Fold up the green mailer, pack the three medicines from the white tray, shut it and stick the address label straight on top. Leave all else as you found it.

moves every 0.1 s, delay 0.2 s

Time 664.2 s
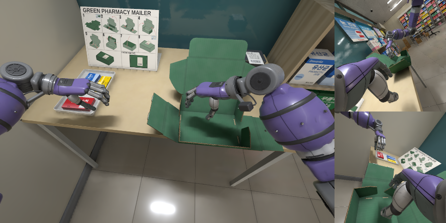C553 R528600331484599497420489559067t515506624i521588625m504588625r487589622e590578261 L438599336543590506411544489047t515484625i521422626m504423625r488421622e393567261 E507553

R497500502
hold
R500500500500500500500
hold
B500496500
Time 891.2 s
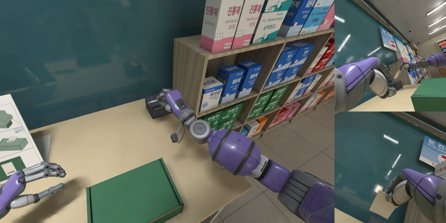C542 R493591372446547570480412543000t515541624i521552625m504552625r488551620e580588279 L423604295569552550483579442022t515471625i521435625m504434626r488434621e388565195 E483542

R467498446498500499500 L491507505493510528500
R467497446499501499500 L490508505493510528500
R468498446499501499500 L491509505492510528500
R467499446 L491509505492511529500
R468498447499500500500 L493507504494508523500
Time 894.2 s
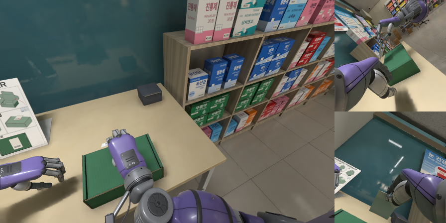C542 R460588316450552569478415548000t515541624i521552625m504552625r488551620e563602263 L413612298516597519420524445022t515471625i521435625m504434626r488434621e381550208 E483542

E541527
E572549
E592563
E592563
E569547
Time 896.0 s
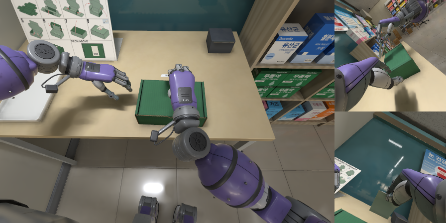C560 R504582330486552584502415553000t515541624i521552625m504552625r488551620e572596236 L454607336523597510404524487035t556448616i523393622m504404631r486415625e384544270 E511560

Lt492478481i501491490r499479483
Lt492491493r499492491
Lt494496499i500498498
R499503499 L502501500r500498498
R498508497500499500500 L504503499t497499500
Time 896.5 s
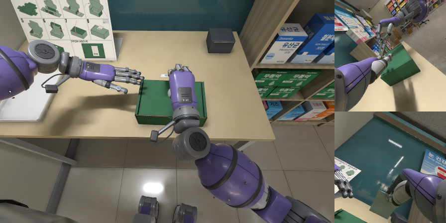C560 R504582330486552584502415553000t515541624i521552625m504552625r488551620e572596236 L454607336523597510404524487030t559398574i527357597m505347602r482356599e384544270 E511560

R497516497 L506504499
R499522498 L507504498
R499522497 L508504498
R500517494499500500500 L507504499
R500515491 L507505499
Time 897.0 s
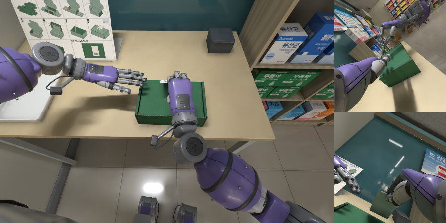C560 R503589329486552584502415553000t515541624i521552625m504552625r488551620e572596234 L456608335523597510404524487029t555396574i527356597m505347602r482355597e385545271 E511560

R500513491499500500500 L506505499
R499513491498500500500 L506505499500499500500
R499513491497500500500 L507504499
R500513490497500500500 L507504499
R500513490498500500500 L507504499
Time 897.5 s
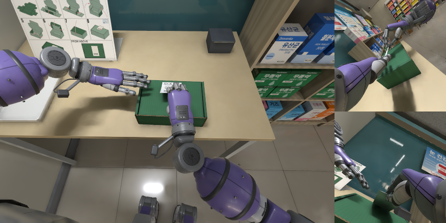C560 R503597325486554583502417555000t515541624i521552625m504552625r488551620e572597229 L460611335523597510404524487029t555396574i527356597m505347602r482355598e386547272 E510560

R500513490498500500500 L507504498
R499513490498500500500 L507504498
R499509493 L505503499
R500505497499500500500
R500501499
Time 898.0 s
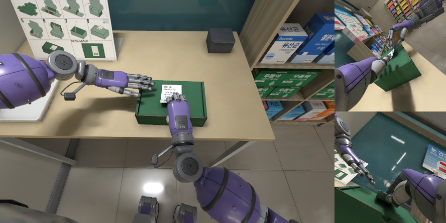C560 R503604320486558581502419558000t515541624i521552625m504552625r488551620e573597225 L463613334523597510404524487029t555396574i527356597m505347602r482355598e387549273 E511560

hold
hold
L509503499
L523507499
L534510498
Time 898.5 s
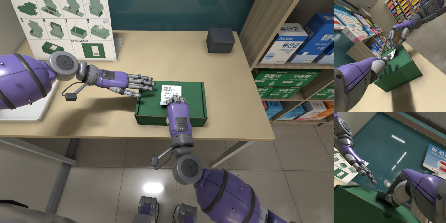C560 R503604319486558580502419559000t515541624i521552625m504552625r488551620e573597224 L464613334523597510404524487029t555396574i527356597m505347602r482355598e387549273 E510560

L537511498
L528513498
L512516499
L501520500
Rt502511496 L498520500
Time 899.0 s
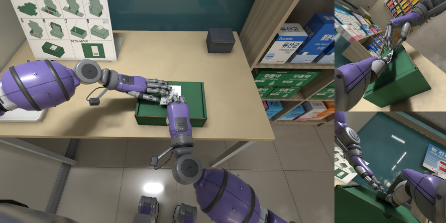C560 R503604319486558580502419559000t515541624i521552625m504552625r488551620e572597224 L479619333523597510404524487029t555396574i527356597m505347602r482355598e394556278 E510560

R500499501t501505498i500497498m500499499 L498518499
R500498501t501500500i500501500m500501500 L499514499m499503504
R500496502t500499500r500501500 Li500504505
R500496502t500499500i500502500m500502500r500502500 Lm499505506
R500495502t500499499i500502500m500503500r500503500 Li500505507m499505507r500504505
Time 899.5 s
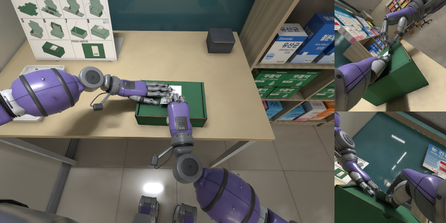C560 R503604320486558580502419559000t515539624i521553625m504553625r488551620e573597225 L479624334527596511405529487034t555396574i527352591m505342595r482352594e396560277 E510560

R500496501t501501499m500501500r500501500 Li500506507m499506508r500505506
R501493504494500501500t501497499i500507500m500506500r500507500 Li500508509m499509511
R502490508486500501500t501491499i500512500m500511500r500512501 Li500509511m498510512r500506507
R501487510480500501500t500489499i500511500m500511500r500513501 Li500510511m498511512r500506507
R500487509477500501500t500492499 Li500508509r500506507
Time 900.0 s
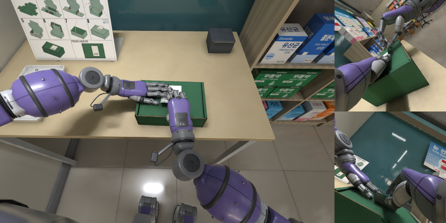C560 R503603321486560578502421561008t515533625i521556625m504556625r488554620e572597226 L479624334528595512405529487034t555396574i527353592m505342596r482352594e396560277 E511560

R500489506477500501500t499497499 Li500510510r500506507
R500489503477499501500 Lm498511511r500506506
R499489498482499501500t500503499 Li499508509r500506506
R499489493490499500500t500505499 L496511499498499507500i499509510
R500493492495500500500t500505500r500501500 Li499509510m498510511
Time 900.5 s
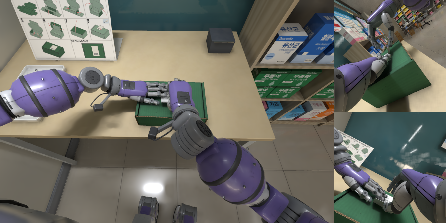C560 R503599324484586548503452588033t515519624i521567625m504567625r488567621e569596238 L480623334529595512406530488031t555396574i528355594m505345599r483355597e396560277 E511560

R500495494t500504501 Li499509510
R500496495498500500500t500503501 Li499510510m498511511
R499496494498500500500 Li499510511m498512512
R500497496 Lm498512513
R500499499499500500500
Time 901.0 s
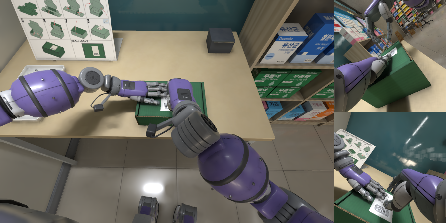C560 R503595320484589542503458591026t515526624i521567625m504567625r488568621e568596241 L480623334529595512406530487030t555396574i527356596m504345600r482356598e396560277 E511560

Li500509510
Li500509509
Lm499513513
hold
Li500510510r501504505
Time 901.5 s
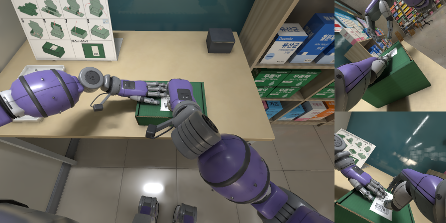C560 R503595319484590541503459591026t515526624i521567625m504567625r488568621e567596241 L480623334529595512406531487030t555396574i527356596m504345601r482356598e395560277 E511560

R500500503 Lm499512512
Li499511510
hold
Lm498513512r500503503
hold
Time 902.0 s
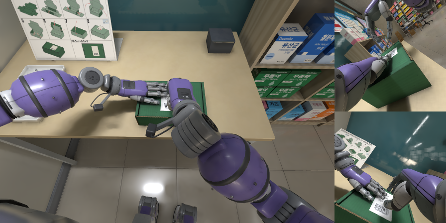C560 R503595319484590541503459591026t515526624i521567625m504567625r488568621e567596242 L480623334529595512406531487030t555396574i527357597m504346601r482356599e395560277 E511560

R504500500501500500500t500497500i500503500m500503500r500502500 L495511500i499511511
R522499496506500500500 L496504500m499513513
R540498492511499499500t500498500 L496496500
R549498489513499499500 L497489500r501501501
R550497489513498500500t500497500i500504500m500503500r500504500 L499487494i500507507r500499498
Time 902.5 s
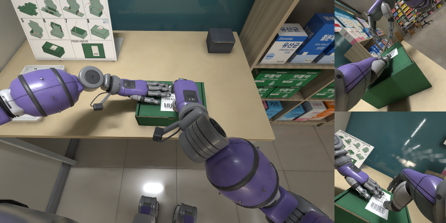C560 R509594318484588546503454589031t515524624i521569625m504570625r488570621e572595239 L480621333528595512405529487028t555396574i527359599m504348603r482357600e395560277 E511560

R548497494511497503500t500492500i500508500m500508500r500508500 L504493468499498504500i500505505m499509507r500497497
R549498500508496505500 L509499448i500497497m500505504r500497497
R550499503506495506500 L507507459i500493494m501502501
R551499504505495506500 L502514483i500493493m502500500
R551499505505495506500 L499519498499500501500i501494494m503499500
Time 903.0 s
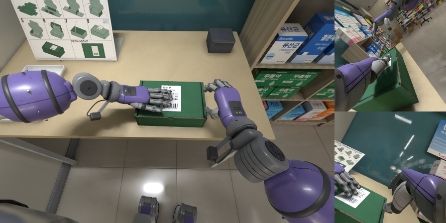C560 R534592316478577560501438579045t515517624i521577625m504577625r488577621e600581220 L482618320523597511404525485019t555396574i526365606m502358613r483355598e390554275 E511560

R546499505504496506500 L499521499i501496495m504501501
R529500503502497504500 L499516499m505500501
R510500501e503494497 L499509499m505503503
R501500501e501498501 L499501500i500504504m506504505
R500500501e500500501 L499494500i501501500
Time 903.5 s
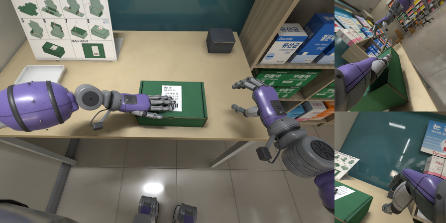C560 R554591318466570563501433575047t515516624i521578625m504578625r488578621e613563209 L482623318526596512405528484030t555396574i526356596m501345600r483355597e390556273 E510560

Re500501500 L500488500i500503503m505505505
L499486504i501498496m503503503
L495490520i501497495m500500499
L492498530m497497497
L493508523m497497497
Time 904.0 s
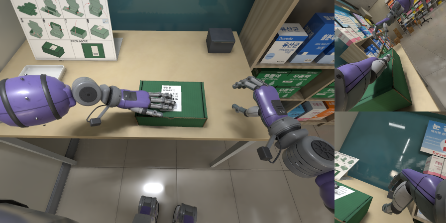C560 R554591318467570563501433575047t515516624i521578625m504578625r488578621e614563209 L482617319523597511404525484026t555396574i526360601m508350606r483355597e389553273 E510560

L497515508m498498498
L498518501m499499499
L499516500i500498497
L499513499
L499508499
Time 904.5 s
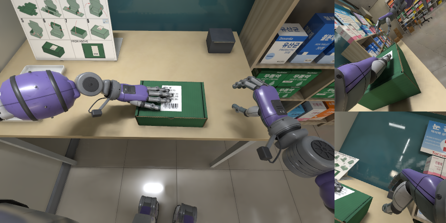C560 R554591318467570563501433575047t515516624i521578625m504578625r488578621e614563210 L480622327524596511405526485031t555396574i527356596m505345600r483355597e392556276 E510560

L500501499i500504504
L500493500i501504504r500502502
L500488500i501501500m500503504
L500486500i501499497m500503503
L500491500i501497495m500501500r500499499
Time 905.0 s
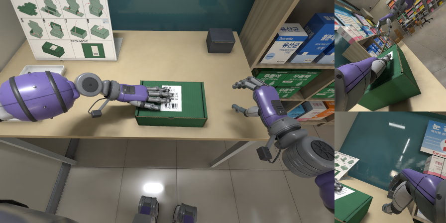C560 R554591318467570563501433575047t515516624i521578625m504578625r488578621e614563209 L480621326525596511405527485029t555396574i526358599m504346601r483355597e392556275 E511560

L500496500i500497496m500499499
hold
hold
hold
hold
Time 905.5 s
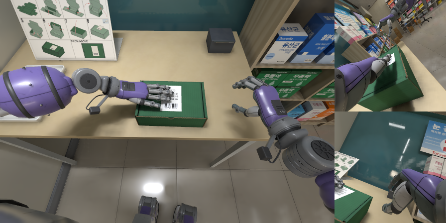C560 R554591318467570563501433575047t515516624i521578625m504578625r488578621e614563209 L480617326523597511404524485028t555396574i526359600m504346602r482355597e391554276 E511560

R500500499
hold
R500500499
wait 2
L497499499
L481492497
L463484494
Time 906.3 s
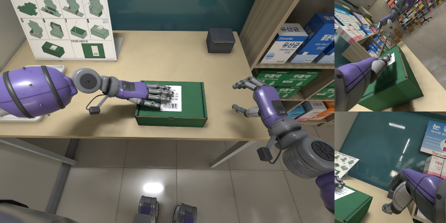C560 R554591317467570563501433575047t515516624i521578625m504578625r488578621e614563209 L480617326522597511404524485028t555396574i526359600m504346602r482355597e391554276 E511560

L453480492
L451480492
L453480492
L453480493
L453480493
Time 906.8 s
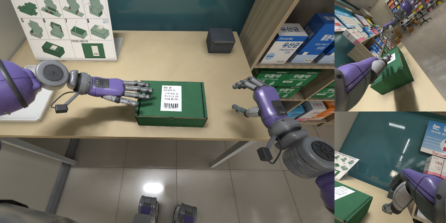C560 R554591317467570563501433575047t515516624i521578625m504578625r488578621e614563209 L460609323523597511404524485028t555396574i526359600m504346602r482355597e382542267 E511560

L456482493
L471488496
L489496498
hold
hold
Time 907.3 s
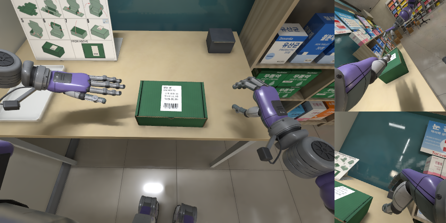C560 R554591317467570563501433575047t515516624i521578625m504578625r488578621e614563209 L440600320523597511404524485028t555396574i526359600m504346602r482355597e377524257 E511560

hold
hold
hold
hold
hold
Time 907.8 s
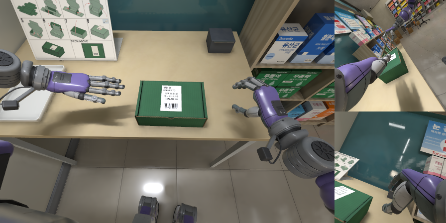C560 R554591317467570563501433575047t515516624i521578625m504578625r488578621e614563209 L440600320522597511404524485028t555396574i526359600m504346602r482355597e377524257 E511560

hold
hold
hold
hold
hold
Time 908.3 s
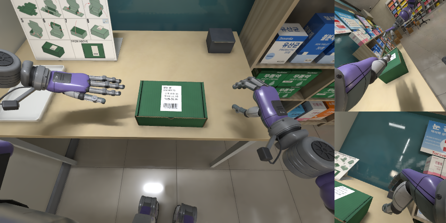C560 R554591317467570563501433575047t515516624i521578625m504578625r488578621e614563209 L440600320522597511404524485028t555396574i526359600m504346602r482355597e377524257 E511560

done
